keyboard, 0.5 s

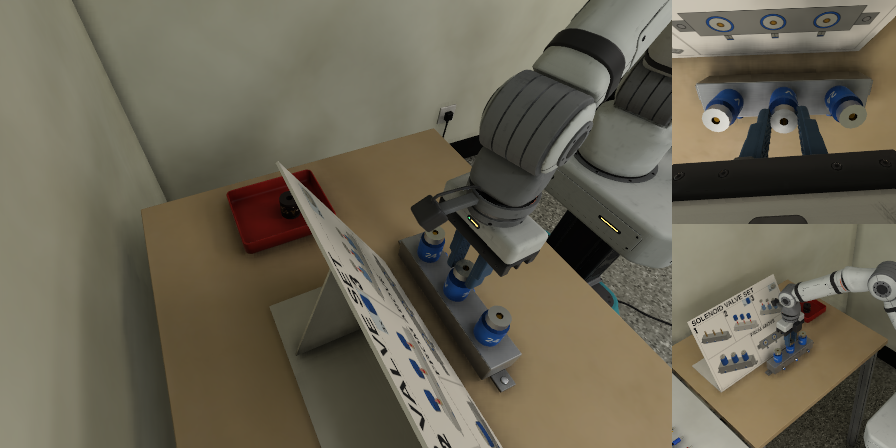R 171 417 278, 1 100 1, -45 0 89, 26. Base. Camera 514, 1 76 65, 100 -1 0

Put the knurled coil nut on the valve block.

> f2 e56 j1 x26
